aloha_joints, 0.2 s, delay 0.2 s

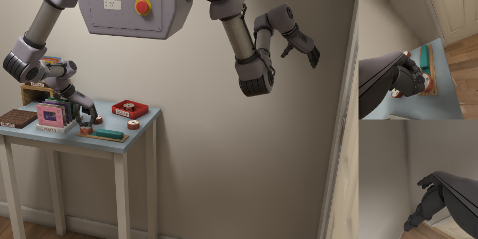R joints 13 19 106 -10 -91 91, 535 -443 341, 46 15 -88, 13 -99 -10, 96, tips 15 -12 123, 26 105 124, 5 106 125, -16 106 122, -40 102 103. L joints -15 33 91 70 -63 -80, 305 374 49, 1 1 -100, -40 91 1, 18, tips 15 -31 124, 22 -65 125, 5 -63 125, -12 -43 56, -28 -40 51. Torso joints 781. Base. Camera -1211 -495 816, 88 27 -40, 29 -96 1
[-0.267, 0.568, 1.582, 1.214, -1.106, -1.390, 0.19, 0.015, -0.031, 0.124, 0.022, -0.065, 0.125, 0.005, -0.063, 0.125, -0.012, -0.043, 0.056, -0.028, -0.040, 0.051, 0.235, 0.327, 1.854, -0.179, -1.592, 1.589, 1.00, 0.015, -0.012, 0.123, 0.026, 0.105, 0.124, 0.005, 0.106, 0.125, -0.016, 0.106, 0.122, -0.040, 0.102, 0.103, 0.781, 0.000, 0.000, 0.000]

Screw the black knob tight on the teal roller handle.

[0.052, 0.407, 1.313, 0.934, -1.767, -2.184, 0.03, 0.016, -0.046, 0.120, 0.021, -0.056, 0.123, 0.005, -0.057, 0.122, -0.012, -0.043, 0.056, -0.028, -0.040, 0.051, 0.234, 0.329, 1.855, -0.177, -1.592, 1.589, 1.00, 0.015, -0.012, 0.123, 0.026, 0.105, 0.124, 0.005, 0.106, 0.125, -0.016, 0.106, 0.122, -0.040, 0.102, 0.103, 0.781, 0.000, 0.000, 0.000]
